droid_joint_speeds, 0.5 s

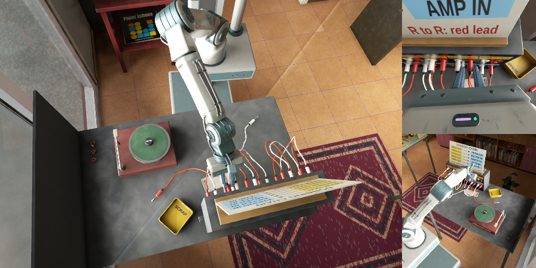R joints 44 44 57 91 -49 32 17, 728 -36 145, 57 13 -81, 21 -98 -1, 19. Torso joints 393. Camera 881 -195 1020, -37 9 -93, 12 99 5

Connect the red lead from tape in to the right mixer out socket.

[0.07, -0.10, 0.03, 0.05, 0.06, 0.02, 0.04, 0.77, 0.000]
